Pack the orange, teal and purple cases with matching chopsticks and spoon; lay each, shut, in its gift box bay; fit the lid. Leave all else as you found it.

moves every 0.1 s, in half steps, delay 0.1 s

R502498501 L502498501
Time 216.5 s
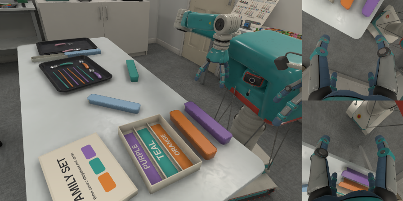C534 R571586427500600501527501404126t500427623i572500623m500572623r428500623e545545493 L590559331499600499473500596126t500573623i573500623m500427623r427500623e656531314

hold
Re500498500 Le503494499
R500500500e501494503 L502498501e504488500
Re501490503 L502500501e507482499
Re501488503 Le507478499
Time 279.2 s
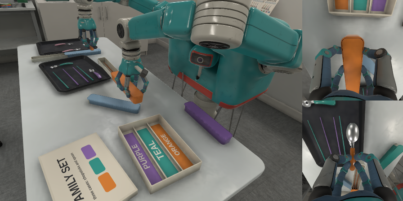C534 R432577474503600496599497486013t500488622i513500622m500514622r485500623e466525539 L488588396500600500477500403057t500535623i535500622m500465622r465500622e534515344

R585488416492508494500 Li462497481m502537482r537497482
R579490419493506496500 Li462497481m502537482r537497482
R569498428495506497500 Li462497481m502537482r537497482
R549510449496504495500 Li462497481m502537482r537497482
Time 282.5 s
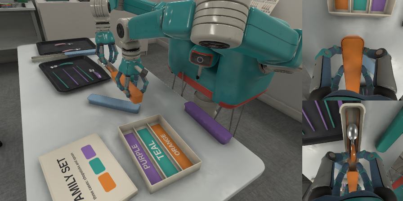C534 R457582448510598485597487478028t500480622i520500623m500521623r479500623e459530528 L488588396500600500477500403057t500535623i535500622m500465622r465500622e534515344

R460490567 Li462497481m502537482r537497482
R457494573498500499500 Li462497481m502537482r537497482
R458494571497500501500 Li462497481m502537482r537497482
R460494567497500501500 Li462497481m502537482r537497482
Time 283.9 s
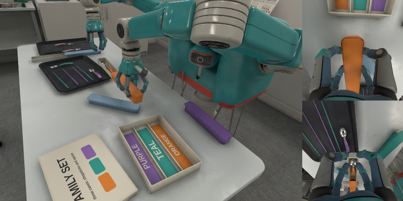C534 R440579475511598483597485479030t500478623i522500623m500521623r479500623e472525547 L488588396500600500477500403057t500535623i535500622m500465622r465500622e534515344

R497516510476500485500 Li462497481m502537482r537497482
R493528517461500475500t500504500i496500500m500495500r505500500 Li462497481m502537482r537497482
R492540520447500468500t500504500i496500500m500495500r505500500 Li462497481m502537482r537497482
R492546516442500468500t500504500i496500500 Li462497481m502537482r537497482
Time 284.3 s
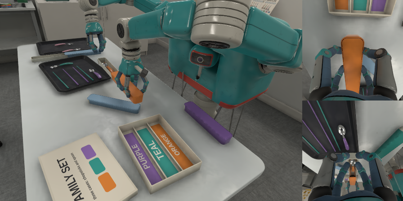C534 R439583476522592467594471483022t500482623i518500623m500517623r482500623e474526549 L488587396500600500477500403057t500535623i535500622m500465622r465500622e534515344

R498550504448500470500t500501500i497500499m500496499r503500499e491534500 Li462497481m502537482r537497482
R508542489460500477500t500505498i492500496m500491496r509500496e484530492 Li462497481m502537482r537497482
R516524474477500488500t500501500i499500500m500498499r502500499e489524494 Li462497481m502537482r537497482
R523508465489500494500t500503499i495500499m500495498r505500498e495514497 Li462497481m502537482r537497482
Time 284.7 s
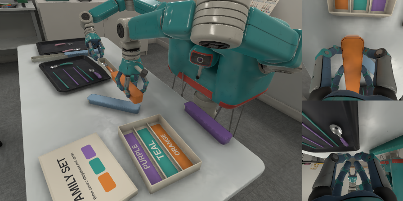C534 R439593476541565436584446499013t500486622i514500622m500512622r487500622e473532550 L488588396500600500477500403057t500535623i535500622m500465622r465500622e534515344

R529500457496500498500t500505498i493500497m500493497r507500497e494504495 Li462497481m502537482r537497482
R534496448t500499500i501500500m500502501r498500501 Li462497481m502537482r537497482
R539496439t500497502i504500502m500506502r494500503 Li462497481m502537482r537497482
R542496434r494500503 Li462497481m502537482r537497482
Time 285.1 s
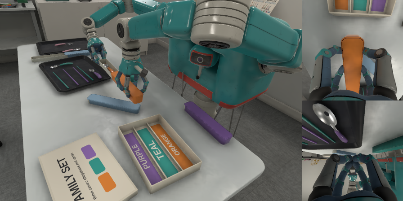C534 R445594467542561433583444501005t500490621i509500620m500508621r492500620e472534549 L488587396500600500477500403057t500535623i535500622m500465622r465500622e534515344

R543496432t500499501m500504502 Li462497481m502538481r537497481
R543496430i501500501r497500501 Li462497481m502537481r537497481
R543496430r497500501 Li462497481m502537482r537497481
R541496436r499500500e480506474 Li462497481m502537482r537497482
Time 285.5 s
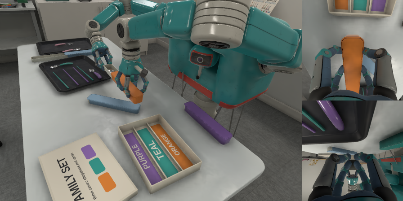C534 R455594452542562434583444501014t500486623i514500623m500513623r487500623e468537545 L488588396500600500477500403057t500535623i535500622m500465622r465500622e534515344

R537494443 Li462497481m502537482r537497482
R530494455 Li462497481m502537482r537497482
R521496468 Li462497481m502537482r537497482
R517498477 Li462497481m502537482r537497482
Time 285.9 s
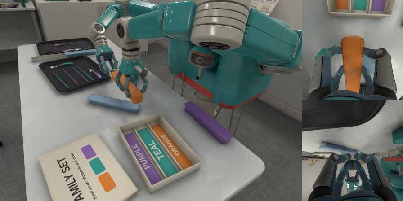C534 R463594439542562434583444501014t500486623i514500623m500513623r486500623e464538540 L488587396500600500477500403057t500535623i535500622m500465622r465500622e535515344

R515498481 Li462497481m502537481r537497481
R510498485 Li462497481m502537482r537497482
Li462497481m502537482r537497482
R503496499 Li462497481m502537482r537497482
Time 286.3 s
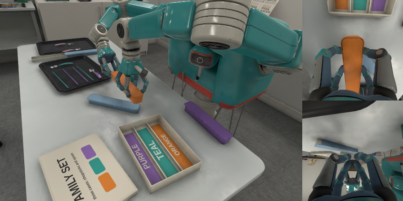C534 R465594435542562434583444501013t500486623i514500623m500513623r486500623e462539537 L488588396500600500477500403057t500535623i535500622m500465622r465500622e535515344

Rr500500501 Li462497481m502537482r537497482
Li462497481m502537482r537497482
R504498497m500502500 Li462497481m502537482r537497482
R505498494r499500501 Li462497481m502537482r537497482
R507498495r498500501 Li462497481m502537482r537497482
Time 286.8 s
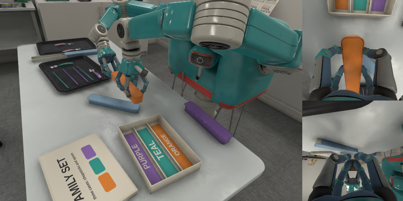C534 R466594434542562434583444501013t500486623i514500623m500512622r488500623e462539537 L488588396500600500477500403057t500535623i535500622m500465622r465500622e535515344

Li462497481m502537482r537497482
Rm500504502r496500502 Li462497481m502537482r537497482
Rr495500502 Li462497481m502537482r537497482
Li462497481m502537482r537497482
R498494508t500491500i508500500m500514502r485500501 L502496492i462497481m502537482r537497482
R489486526502500501500t500483500i517500500m500526501r473500500 L507496470i462497481m502537482r537497482
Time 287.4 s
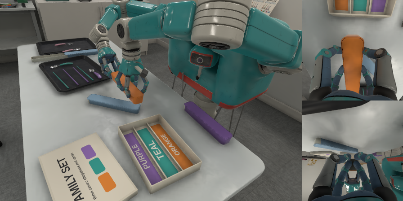C534 R466594434542562434583444501012t500486623i514500623m500512622r489500622e462540537 L488588396501600500477500403057t500535623i535500622m500465622r465500622e535515344

R483484550513504505500t500476500i524500500m500528500r471500499 L514498439500502500500i462497481m502537481r537497481
R484486569529508509500t500474500i528500500m500526499r474500499 L521500414i462497481m502537481r537497481
R488488584544514512500m500516500r484500500 L524500398498502499500i462497481m502537481r537497481
R489492598555518515500m500508500 L527498388i462497482m502537482r537497482
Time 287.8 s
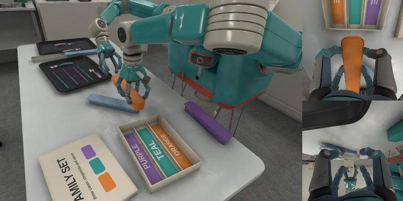C534 R462592444538570440585448492064t500462623i535500624m500540623r460500623e466534542 L491588384500600500475500403057t500535623i535500622m500465622r465500622e540515334

R490494605561520521500 L529498384498502499500i462497482m502537482r537497482
R491494604561522525500r499500500 L529498384498504499500i462497482m502537482r537497482
R491496595555522524500 L527500383i462497481m502537482r537497482
R494498580545520521500 L527500383498502499500i462497481m502537482r537497482e562498456
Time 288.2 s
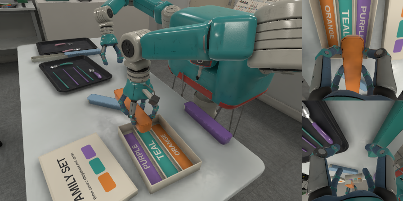C534 R459591467517594472588472461081t500453623i547500623m500547623r452500623e474525549 L497588358501600499474499404057t500535623i535500622m500465622r465500622e554516319

R495498561534514518500 L525500389498502499500i462497482m502537482r537497482e558500463
R497498544523510512500 L523496401497502501500i462497482m502537482r537497482
R499498527514506507500 L519498422i462497481m502537481r537497481
R501498512507502504500 L513498446498502499500i462497481m502537482r537497482
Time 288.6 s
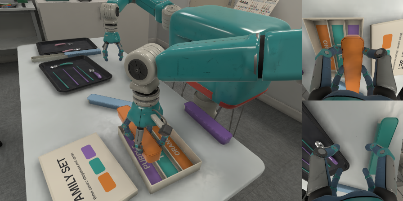C534 R457591482501600497584497446081t500453623i548500623m500547623r452500623e478522551 L503589334501600498472498404057t500535623i535500622m500465622r465500622e568517311

R500498504 L508498468i462497482m502537482r537497482
L505496487i462497482m502537482r537497482
L502496496i462497482m502537482r537497482
Li462497482m502537482r537497482
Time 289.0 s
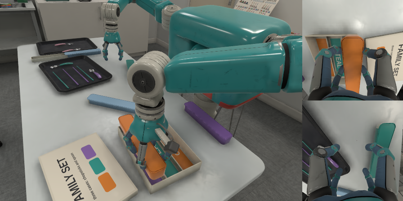C534 R456591483500600500584500445081t500453623i548500623m500547623r452500623e478522551 L504589325502600497471498404057t500535623i535500622m500465622r465500622e571518309

L502496501i462497482m502537482r537497482
Li462497482m502537482r537497482
Li462497482m502537482r537497482
Li462497482m502537482r537497482 B496500500
Li462497482m502537482r537497482 B483500502
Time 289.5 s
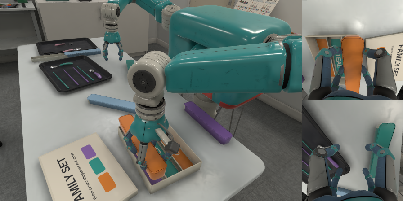C534 R457591483500600500584500445081t500453623i548500623m500547623r452500623e478522551 L505589325502600497471498404057t500535623i535500622m500465622r465500622e571518309

Li462497482m502537482r537497482 B468500503
Li462497482m502537482r537497482 B459500504
Li462497482m502537482r537497482 B458500506
Li462497482m502537482r537497482 B464500506
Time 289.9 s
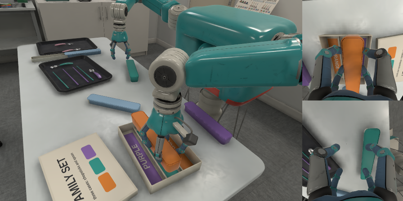C534 R467591490500600500584500446081t500453623i548500623m500547623r452500623e488522558 L516588332502600497471497404057t500535623i535500622m500465622r465500622e583518315

Li462497482m502537482r537497482 B477500505
Li462497482m502537482r537497482
Li462497482m502537482r537496482
Li462497482m502537482r537496482
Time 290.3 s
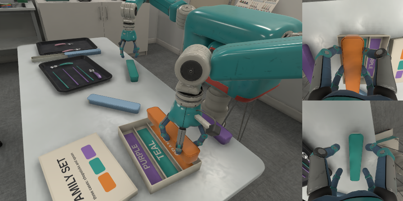C534 R476591494499600500584500446081t500453623i548500623m500547623r452500623e495522562 L526588337502600497472497404057t500535623i535500622m500465622r465500622e593518320

Li462497482m502537482r537496482
Li462497482m502537482r537496482
Li462497482m502537482r537496482
Li462497482m502537482r537496482
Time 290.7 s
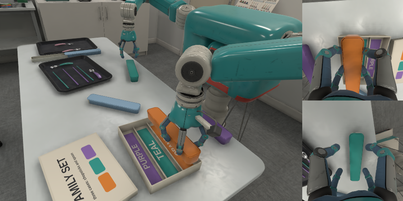C534 R476591494500600500585500447081t500453623i548500623m500547623r452500623e495522562 L526589336502600497473497404057t500535623i535500622m500465622r465500622e593518321

Li462497482m502537482r537496482
Li462497482m502537482r537496482
Li462496482m502537482r537496482
R504506505 L505496507498500499500i462496482m502537482r537496482 B500500500
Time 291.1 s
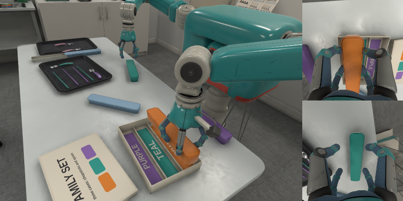C534 R475591493500600500585500447081t500453623i548500623m500547623r452500623e495522562 L526589336502600497473498404057t500535623i535500622m500465622r465500622e593518321

R511526513 L514494521493502496500i462496481m502537482r537496482
R515542519 L516498526489502494500i462496481m502537482r537496482
R511548517 L511508522488502496500i462496482m502537482r537496482
R508544511 L508516515493502496500i462496482m502537482r537496482
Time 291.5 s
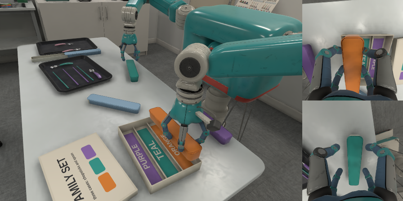C534 R477597496500600500585500447081t500453623i548500623m500547623r452500623e496523563 L528589339504600492472494404057t500535623i535500622m500465622r465500622e592516322

R504536505 L503518511496500498500i462496482m502537482r537496482
R504526502 L500520509498500499500i462496482m502537482r537496482
R502512501 L500520509i462496482m502537482r537496482
L501518507i462496482m502537482r537496482
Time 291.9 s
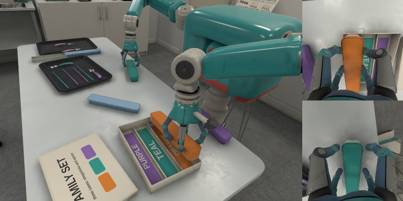C534 R478606497500600500585500447081t500453623i548500623m500547623r452500623e495525562 L529593342506599488471490405057t500535623i535500622m500465622r465500622e589518322

R500498500 L502518501i462496482m502537482r537496482
L503514499i462496482m502537482r537496482
L503506499i462496482m502537482r537496482
Li462496482m502537482r537496482
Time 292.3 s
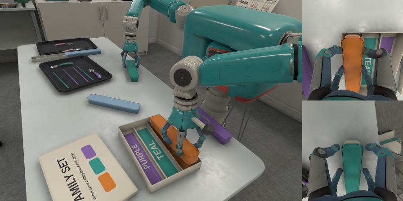C534 R478606497500600500585500447081t500453623i548500623m500547623r452500623e495525562 L529598342506599488471490405057t500535623i535500622m500465622r465500622e588520322

Li462496481m502538481r537496481
Li462496481m502537482r537496482
Rt500505500i495500500m500495500r505500500 Lt500486496i477498492m501523492r523498492
Lt500499500i498500500m500502500r502500500
Rt500505500i495500500r505500500 Lt500501500i501500500m500499500r499500500
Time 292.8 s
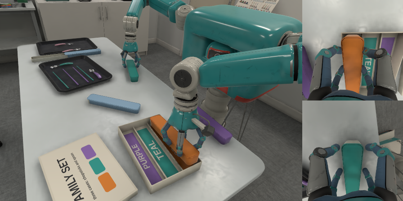C534 R478606497500600500585500447080t500454623i547500623m500547623r453500623e495525562 L529598342506599488471491405057t500535623i535500622m500465622r465500622e588520322

Rt500505500i495500500m500495500r505500500 Lt500502500i502500500m500498500r498500500
Rt500505500i495500500m500495500r505500500 Lt500503500i502500500m500497500r497500500
Rt500505500i495500500m500495500r505500500 Lt500506500i505500500m500495500r495500500
Rt500505500i495500500m500495500r505500500 Lt500506500i506500500m500494500r494500500
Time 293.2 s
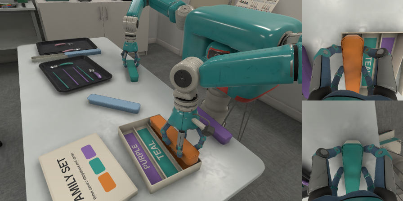C534 R478606497500600500585500447067t500460623i541500623m500541623r459500623e495525562 L529598342506599488471491405064t500539623i539500623m500461622r461500623e588520322

Rt500501500i495500500m500495500r505500500 Lr494500501
Rt500501500i499500500m500498500r501500500 Lt500501500i502500500m500498500r498500500
Rt500509498i487500497m500487497r512500497
Rt500519494i475500492m500475491r525500492 Lm500500501r501500500
Rt500525491i466500486m500466485r534500486
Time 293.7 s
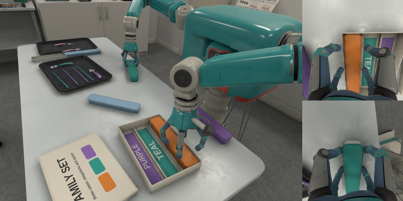C534 R478606497500600500585500447060t500464623i537500623m500537623r463500623e495525562 L529598342506599488471491405074t500544623i544500623m500456623r456500623e588520322

R502486501m500467486r532500487
R502462501m500468487
R498444486500498500500t500522492 L499486502
R494438456500492500500 L498462504
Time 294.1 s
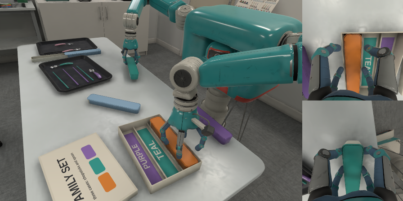C534 R478601497500600500585500447057t500465622i536500622m500535622r465500622e496524563 L529598342506599488471491405074t500544623i544500623m500456623r456500623e588520322

R487442425500488500500 L488450519
R484456401500484500500 L469454554502498501500
R483468387500480500500e422520403 L451462585504496502500
R482472384500480500500e430514393 L441470600505496503500e429486553
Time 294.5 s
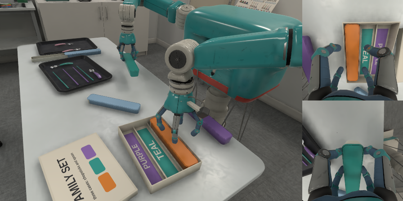C534 R475591478500600500590500456057t500465622i536500622m500535622r465500622e486526553 L524589351506599489472491404074t500544623i544500623m500456623r456500623e585516325

R482468384500480500500 L440476606505498503500
R483468385498480499500 L439478608505498503500
R483474390498482499500 L437480607505496503500
R484482401499484502500 L438478605504496505500
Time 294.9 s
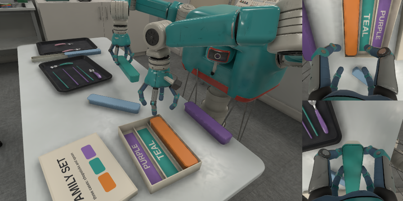C534 R471585453501600500596500470057t500465622i536500622m500535622r465500622e473529528 L509584374504600493474495404074t500544623i544500623m500456623r456500623e569515338

R489496426499486502500 L439476608504498505500
R497516462 L439476608504498505500
R499524488 L441478604505498503500
R500516500 L445480596505498503500
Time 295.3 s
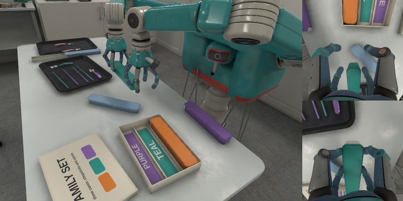C534 R469586439500600501598500478057t500465622i536500622m500535622r465500622e469531512 L495579397502600497477497403074t500544623i544500623m500456623r456500623e555516356

L455482578504498505500
R502498501 L469486554503498504500
L482492534
L492496516
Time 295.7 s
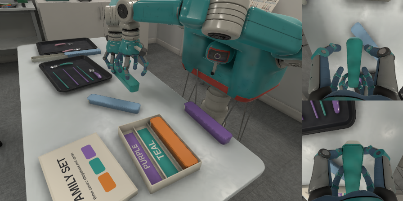C534 R469588439500600500598500478057t500465622i536500622m500535622r465500622e469533512 L486576412501600500478500402074t500544623i544500623m500456623r456500623e548519374

L497496505
hold
hold
B500500501
B506500509
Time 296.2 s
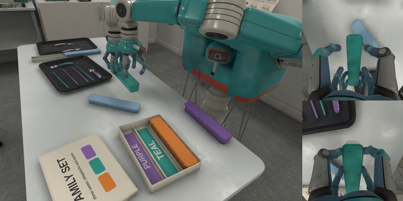C534 R469588439500600500598500478057t500465622i536500622m500535622r465500622e469533512 L485576414500600500478500402074t500544623i544500623m500456623r456500623e547519377

B516500524
R498500495 B522501535
R500500496500498500500 L500500496 B520501534
B512503516
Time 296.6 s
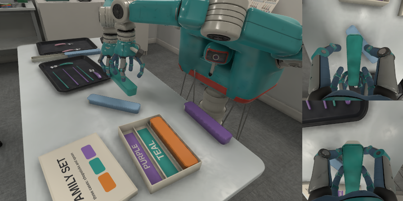C534 R465588428500600500599500484057t500465622i536500622m500535622r465500622e461533500 L482576404500600499484500401074t500544623i544500623m500456623r456500623e547519371

R503492508 L504494509 B503504507
R503492506 B498505519
R503496499 L503496499 B496505538
L502498492502498501500 B495505546
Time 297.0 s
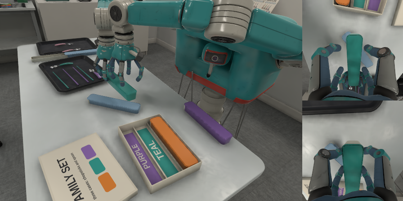C534 R464587421500600500599500490057t500465622i536500622m500535622r465500622e456533493 L483576398500600499489499401074t500544623i544500623m500456623r456500623e549519368

B496507539
B498509521
L500498504
R502496505
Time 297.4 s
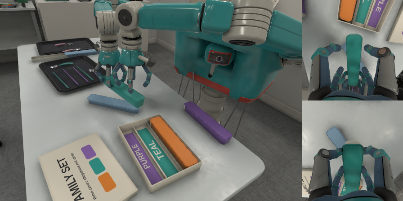C534 R468588410500600500600500500057t500465622i536500622m500535622r465500622e453533481 L489576389500600500500500400074t500544623i544500623m500456623r456500623e558519365

hold
L501496503
hold
hold
